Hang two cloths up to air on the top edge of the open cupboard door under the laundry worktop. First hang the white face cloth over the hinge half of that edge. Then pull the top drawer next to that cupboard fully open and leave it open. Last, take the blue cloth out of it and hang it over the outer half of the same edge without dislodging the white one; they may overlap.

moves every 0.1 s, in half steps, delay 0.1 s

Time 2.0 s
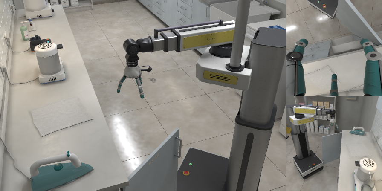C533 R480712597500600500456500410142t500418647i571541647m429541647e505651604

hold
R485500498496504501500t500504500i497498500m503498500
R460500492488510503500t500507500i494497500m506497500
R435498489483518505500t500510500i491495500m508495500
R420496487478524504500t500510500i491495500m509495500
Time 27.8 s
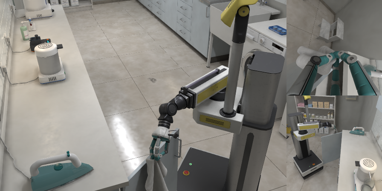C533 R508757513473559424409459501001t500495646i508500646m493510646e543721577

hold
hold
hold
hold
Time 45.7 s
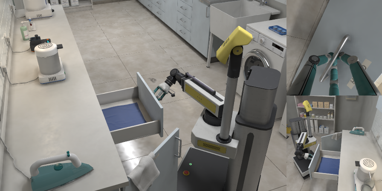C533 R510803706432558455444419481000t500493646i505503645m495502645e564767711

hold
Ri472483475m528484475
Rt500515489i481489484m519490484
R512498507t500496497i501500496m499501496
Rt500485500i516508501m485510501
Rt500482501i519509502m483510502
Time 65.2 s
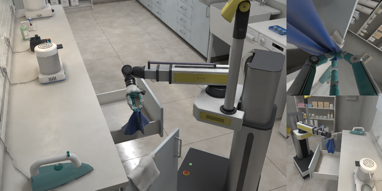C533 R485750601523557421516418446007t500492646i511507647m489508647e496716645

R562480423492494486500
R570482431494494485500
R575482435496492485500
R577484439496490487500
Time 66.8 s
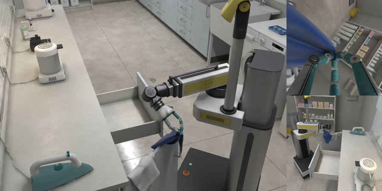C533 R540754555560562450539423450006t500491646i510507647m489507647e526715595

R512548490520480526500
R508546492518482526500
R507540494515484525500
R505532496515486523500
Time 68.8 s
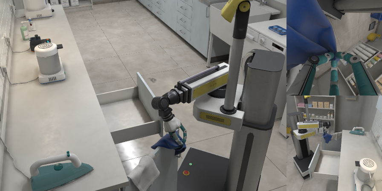C533 R542769553545587478570451448006t500491647i510507646m489506647e535716582

hold
Rt500497500i501499500m501500500
Rt500492500i504500500m497502500
Rt500488500i508503500m493504500
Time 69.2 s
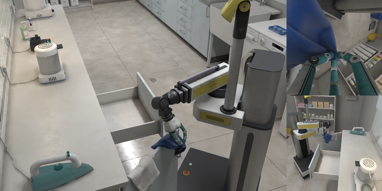C533 R542769553545587478570451448010t500488647i511507647m488506647e535716582

Rt500485499i511505500m490507499
Rt500489500i511506500m490506500
Rt500491500i510506500m490506500
Rt500492500i509506500m491505500
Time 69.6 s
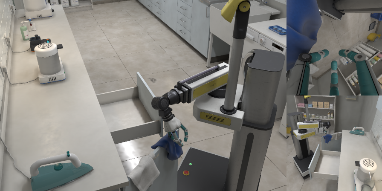C533 R542769553545587478570451448036t500473646i523513647m478513647e535716582

Rt500491500i509506500m490505500
Rt500489500i510506500m490506500
Rt500489500i510506500m490506500
Rt500489500i510506500m490506500
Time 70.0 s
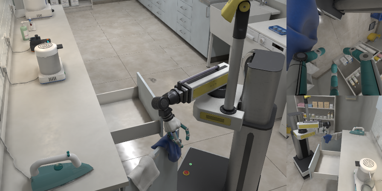C533 R542769553545587478570451448062t500461647i533519647m467519647e535716582

Rt500491500i508505500m492505500
hold
hold
R502500499
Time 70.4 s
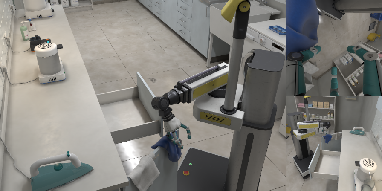C533 R542769553545587478570451448079t500452647i541524647m459524647e535716582

R507496496498500494500
R514488490495502489500
R520480484491502484500
R529472477488502480500
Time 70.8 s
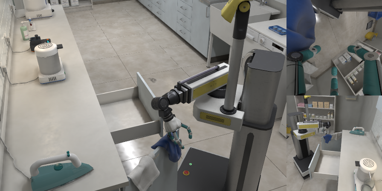C533 R545767551550583475566445449080t500452647i541524647m459524647e535716582

R539464468485502477500
R547458460482502474500
R552452454482500472500
R551452451482498474500
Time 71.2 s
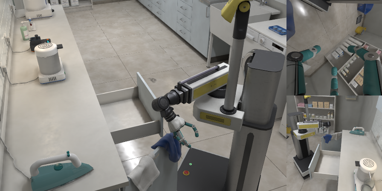C533 R554759543563570466555429455080t500452647i541524647m459524647e536716580

R545456452485498477500
R540462456486498481500
R532468464489498484500
R527474470490498488500
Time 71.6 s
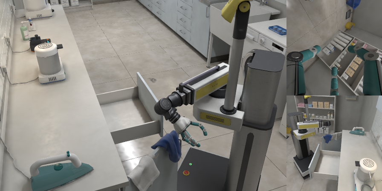C533 R563751534572557461545418463080t500452647i541524647m459524647e538716575

R516484483
hold
R500498500
hold
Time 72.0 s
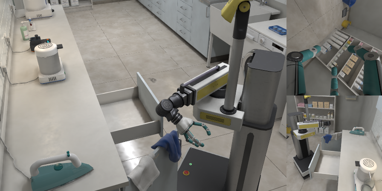C533 R565749532574554460542416465080t500452647i541524647m459524647e538716574

hold
hold
hold
hold
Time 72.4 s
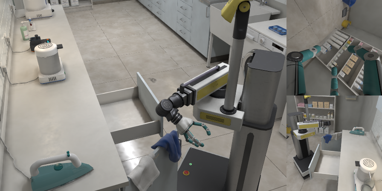C533 R565749532574554460542416466080t500452647i541524647m459524647e538716574

hold
hold
hold
hold
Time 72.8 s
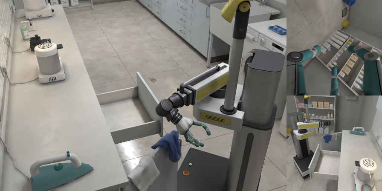C533 R565749532574554460542416466080t500452647i541524647m459524647e538716574

done
